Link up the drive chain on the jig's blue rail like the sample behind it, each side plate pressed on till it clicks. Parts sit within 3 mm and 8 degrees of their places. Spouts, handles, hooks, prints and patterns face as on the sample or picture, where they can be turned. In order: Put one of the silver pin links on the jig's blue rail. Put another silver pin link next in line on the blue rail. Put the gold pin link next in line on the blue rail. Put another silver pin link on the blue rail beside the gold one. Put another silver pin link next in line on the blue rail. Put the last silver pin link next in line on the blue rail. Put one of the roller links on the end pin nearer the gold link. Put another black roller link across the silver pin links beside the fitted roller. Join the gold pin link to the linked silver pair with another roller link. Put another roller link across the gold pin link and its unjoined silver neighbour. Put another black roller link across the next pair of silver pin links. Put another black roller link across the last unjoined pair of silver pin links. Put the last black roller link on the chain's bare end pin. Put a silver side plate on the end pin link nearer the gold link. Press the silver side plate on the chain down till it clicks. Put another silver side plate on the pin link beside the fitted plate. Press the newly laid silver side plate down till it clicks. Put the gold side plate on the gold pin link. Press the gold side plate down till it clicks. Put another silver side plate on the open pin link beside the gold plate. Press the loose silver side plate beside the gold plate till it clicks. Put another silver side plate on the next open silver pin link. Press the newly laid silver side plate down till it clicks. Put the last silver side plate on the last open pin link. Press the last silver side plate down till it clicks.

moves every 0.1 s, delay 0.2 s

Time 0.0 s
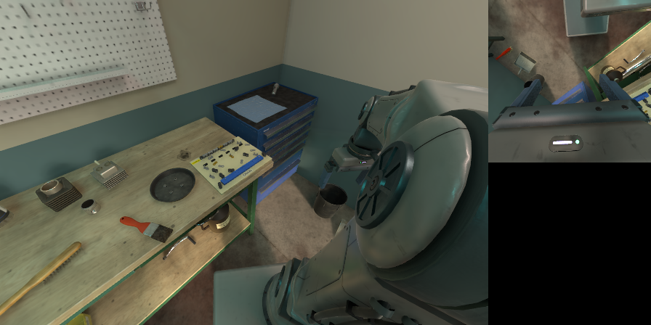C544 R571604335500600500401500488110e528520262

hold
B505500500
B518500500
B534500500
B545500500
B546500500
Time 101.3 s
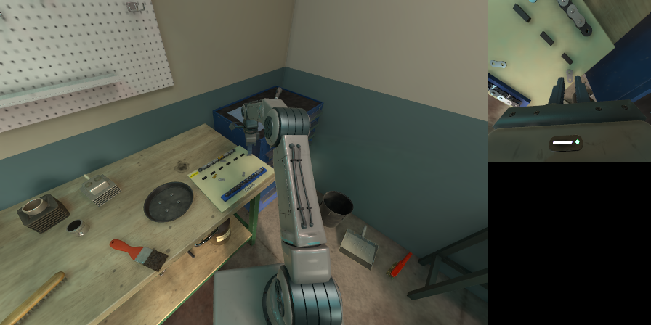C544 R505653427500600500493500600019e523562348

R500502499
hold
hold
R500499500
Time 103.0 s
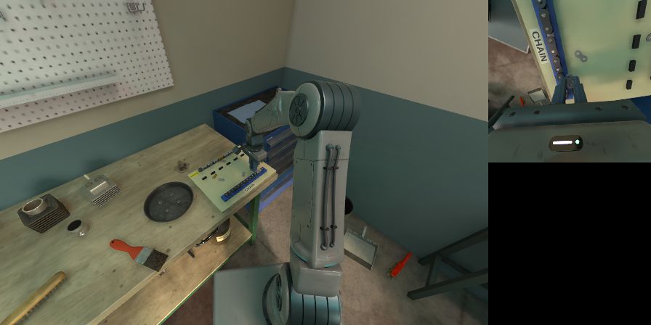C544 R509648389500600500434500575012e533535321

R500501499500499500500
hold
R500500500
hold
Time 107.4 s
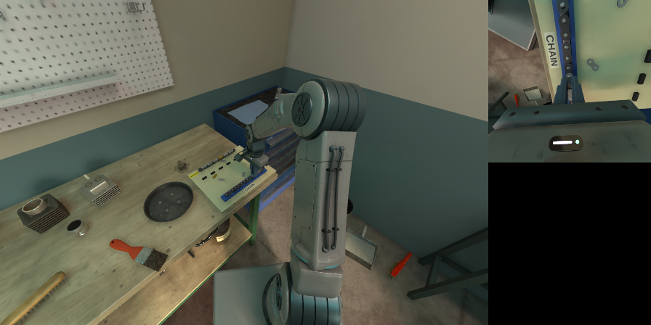C544 R509650387500600500431500573007e533536322

R480491501500496500500
R466493502500493500500
R455495502500491500503
R447498503500489500503
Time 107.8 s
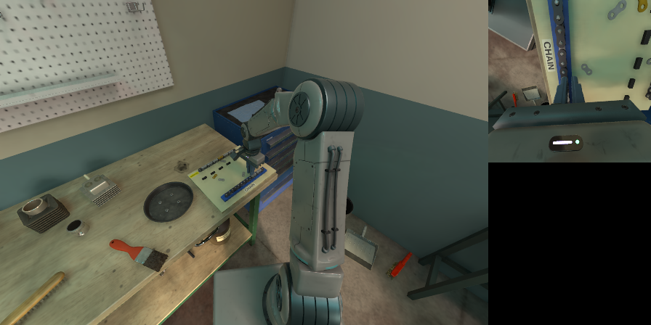C544 R501647387500600500427500569007e529536322

R444500503500489500496
R445503503500489500500e480514516
R450505502500490500500
R459505502500492501500
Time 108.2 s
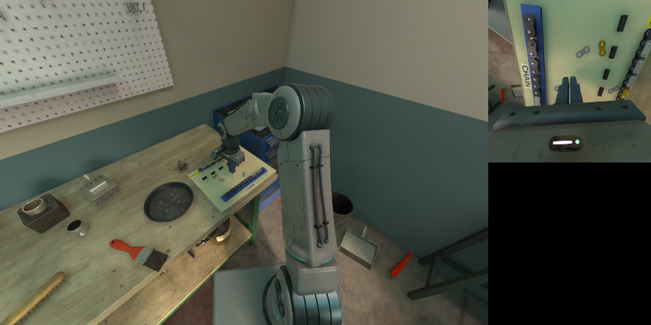C544 R479647388501600500417501556002e521540327

R468505501500494501500
R480504501501496500500
R489503501500497500500
hold
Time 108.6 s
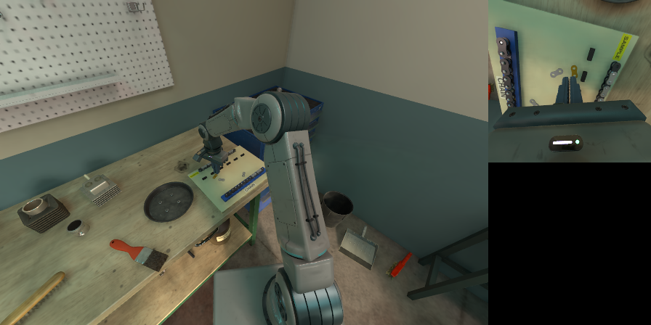C544 R464649389500600500412500548002e514545331

R499500500
hold
hold
hold
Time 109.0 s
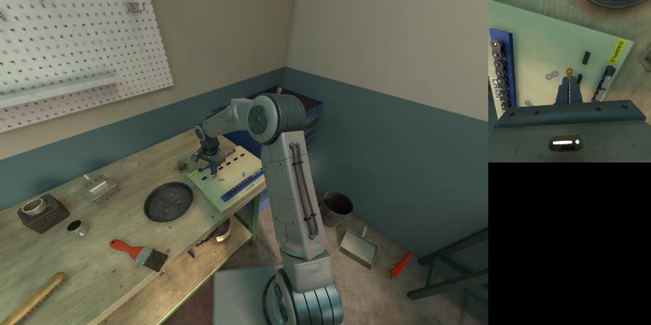C544 R463650389500600500412500547002e513546332

R500509500
R500517500
R500518500
R501512500
R501507500
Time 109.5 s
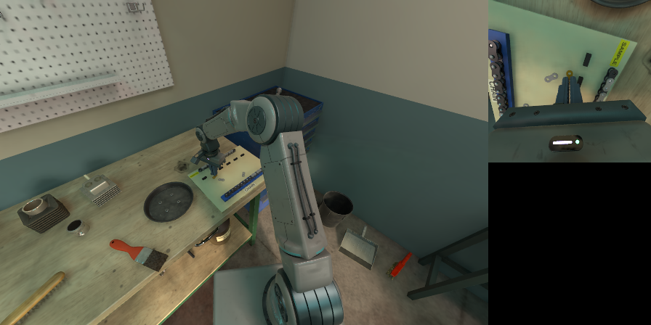C544 R463654389500600500412500547002e512548334

R500505500
R499505499
R499505497
R498505495
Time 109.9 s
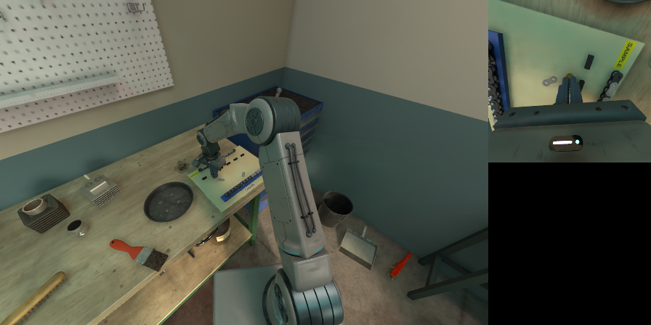C544 R463656389500600500412500547002e512548334

R498505493
R498505493
R498505493
R498505493
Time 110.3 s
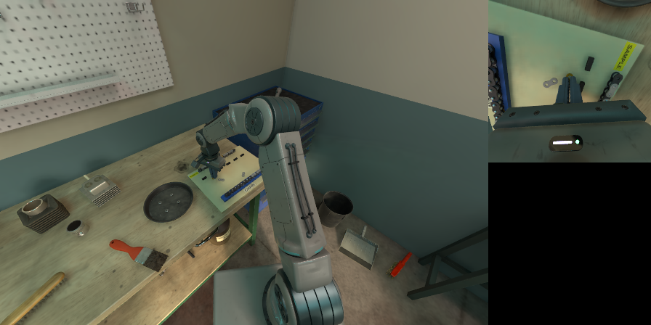C544 R463656388500600500412500547002e511547333

R498505494
R499502496
R499498497
R499490498500500500500
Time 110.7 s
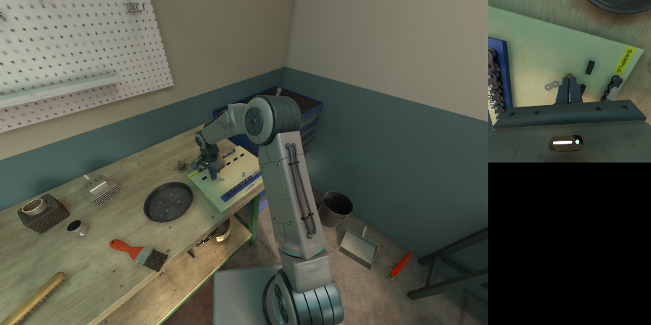C544 R462656386500600500412500547002e511547333

R500482500
R501482501
R501488502500500500516
hold
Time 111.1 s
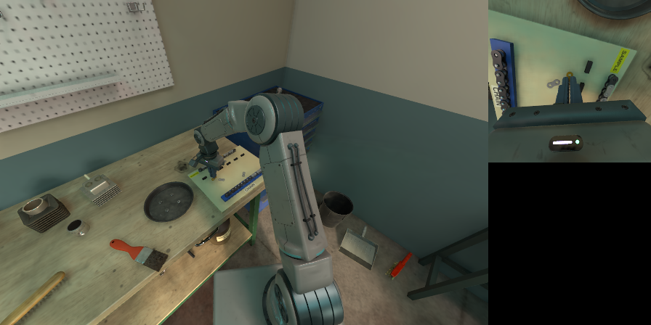C544 R462650386500600500412500547002e512544330

R500500501
hold
hold
hold
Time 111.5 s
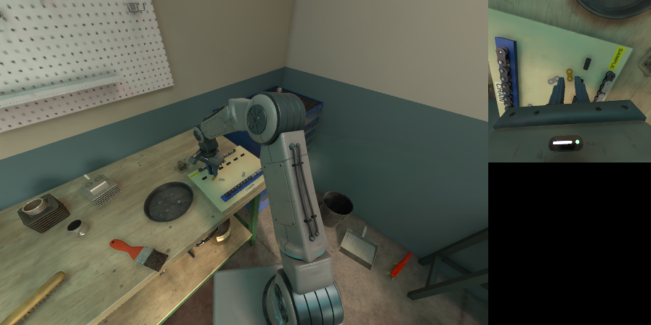C544 R462649386500600500412500547018e512544330

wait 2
R500507500
R500513500500499500500
R500516500
R500514500
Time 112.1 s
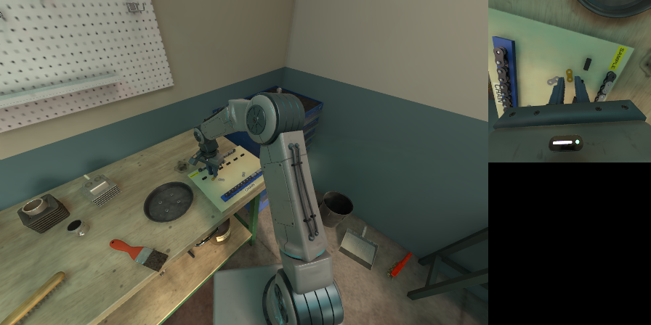C544 R462652386500600500412500547018e512545331

R500510499
R500506499500500500482
hold
hold
